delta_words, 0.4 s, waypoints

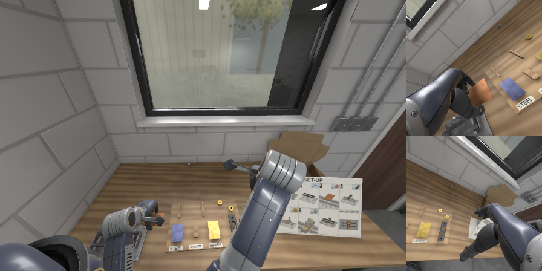R 174 404 309, 0 100 0, 31 0 95, 96, tips 15 -12 123, 21 106 124, 4 106 125, -13 107 122, -28 104 102. L -220 625 331, 1 100 3, -4 3 -100, 35, tips 15 -12 124, 15 -80 125, 7 -43 71, -10 -41 64, -21 -40 57. Base. Camera 803, 0 51 86, 100 0 0

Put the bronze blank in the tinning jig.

R right 0 tipaway 0 L left 75 near 8 ccw 35 close 2t500499500i500501500m500500502r500500500l499500501 B500500500
